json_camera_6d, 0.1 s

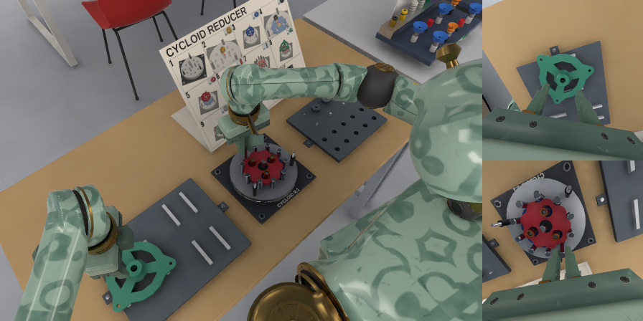R 9 -33 819, 2 56 83, -85 44 -28, 11. L -233 192 644, 1 55 83, -20 -82 54, 50. Base. Camera 754, -2 -56 -83
{"right": {"position": [0.009, -0.033, 0.819], "rotation": [0.522, 0.703, -0.484, -0.853, 0.443, -0.277], "gripper": 0.011}, "left": {"position": [-0.233, 0.192, 0.644], "rotation": [-0.980, 0.171, -0.097, -0.196, -0.816, 0.544], "gripper": 0.050}, "base": [0.000, 0.000, 0.000]}

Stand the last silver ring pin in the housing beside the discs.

{"right": {"position": [0.010, -0.026, 0.829], "rotation": [0.522, 0.703, -0.483, -0.853, 0.443, -0.278], "gripper": 0.008}, "left": {"position": [-0.233, 0.192, 0.644], "rotation": [-0.980, 0.171, -0.097, -0.196, -0.816, 0.544], "gripper": 0.050}, "base": [0.000, 0.000, 0.000]}
